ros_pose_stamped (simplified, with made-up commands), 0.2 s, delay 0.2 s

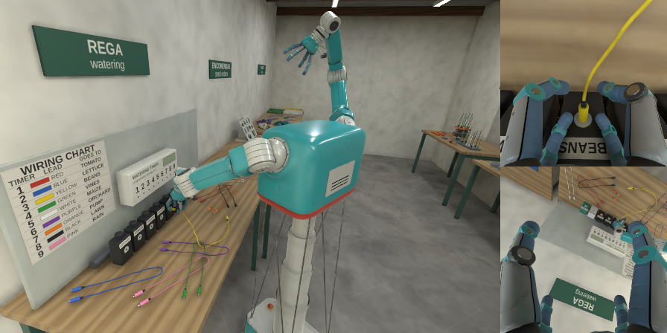R 285 -184 818, 57 28 -77, -26 95 15, 126, tips 0 -73 123, 72 0 123, 0 72 123, -72 0 123. L 578 323 66, 20 12 -97, -96 20 -17, 47, tips 0 31 123, 31 0 123, 0 -29 123, -31 0 123. Base. Camera -511 839 777, 67 -64 -36, -68 -73 5
right_pose: {position: {x: 0.2847, y: -0.1844, z: 0.8179}, orientation: {x: -0.098, y: 0.936, z: 0.116, w: 0.318}}
right_gripper: {position: 0.1261}
right_thumb: {thumb_x: 0.0000, thumb_y: -0.0725, thumb_z: 0.1232}
right_index: {index_x: 0.0724, index_y: 0.0000, index_z: 0.1233}
right_middle: {middle_x: 0.0000, middle_y: 0.0724, middle_z: 0.1233}
right_ring: {ring_x: -0.0724, ring_y: 0.0000, ring_z: 0.1233}
left_pose: {position: {x: 0.5778, y: 0.3228, z: 0.0663}, orientation: {x: -0.632, y: 0.766, z: -0.016, w: 0.117}}
left_gripper: {position: 0.0473}
left_thumb: {thumb_x: 0.0000, thumb_y: 0.0313, thumb_z: 0.1228}
left_index: {index_x: 0.0314, index_y: 0.0000, index_z: 0.1228}
left_middle: {middle_x: 0.0000, middle_y: -0.0293, middle_z: 0.1226}
left_ring: {ring_x: -0.0312, ring_y: 0.0000, ring_z: 0.1228}
base: {forward: 0.0000, left: 0.0000, turn_left: 0.000}

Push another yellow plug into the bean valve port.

right_pose: {position: {x: 0.2872, y: -0.1840, z: 0.8175}, orientation: {x: -0.098, y: 0.936, z: 0.115, w: 0.318}}
left_pose: {position: {x: 0.5665, y: 0.3183, z: 0.0849}, orientation: {x: -0.637, y: 0.762, z: -0.015, w: 0.115}}
left_gripper: {position: 0.0609}
left_thumb: {thumb_x: 0.0000, thumb_y: 0.0319, thumb_z: 0.1226}
left_index: {index_x: 0.0319, index_y: 0.0000, index_z: 0.1227}
left_middle: {middle_x: 0.0000, middle_y: -0.0433, middle_z: 0.1232}
left_ring: {ring_x: -0.0325, ring_y: 0.0000, ring_z: 0.1230}
base: {forward: 0.0001, left: 0.0000, turn_left: 0.000}
